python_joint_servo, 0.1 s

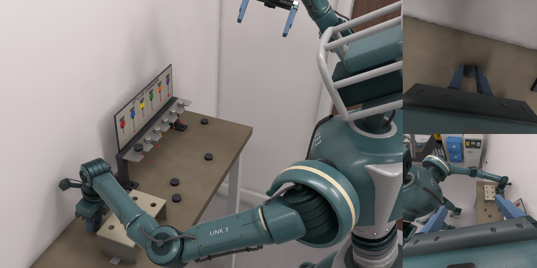R joints 110 32 -51 77 -42 99 -44, 378 -80 531, -21 77 -61, 89 41 21, 110. L joints 58 37 -44 61 -128 89 26, 604 370 18, 16 4 -99, 26 -97 0, 28. Torso joints 393. Base. Camera -194 880 982, 51 -63 -59, -78 -63 1
right.servo_j([1.918, 0.565, -0.893, 1.340, -0.730, 1.720, -0.775])
right.gripper.move(0.110)
left.servo_j([1.010, 0.652, -0.773, 1.073, -2.234, 1.551, 0.457])
left.gripper.move(0.028)
torso.move(0.393)
base.move(0.000, 0.000, 0.000)

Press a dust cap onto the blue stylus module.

left.servo_j([1.052, 0.658, -0.773, 1.118, -2.217, 1.616, 0.460])
left.gripper.move(0.000)
